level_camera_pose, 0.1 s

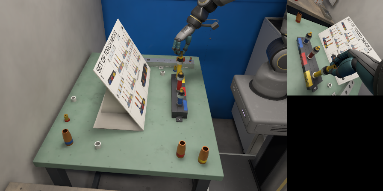R 159 456 826, 1 100 0, -91 0 -42, 7, tips 12 30 105, 20 50 105, 6 50 105. Base. Camera 627, 0 64 77, 100 0 0
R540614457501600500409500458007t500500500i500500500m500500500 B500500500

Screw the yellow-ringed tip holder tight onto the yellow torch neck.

R540614456500600500400500507000t502512496i499494498m500495498
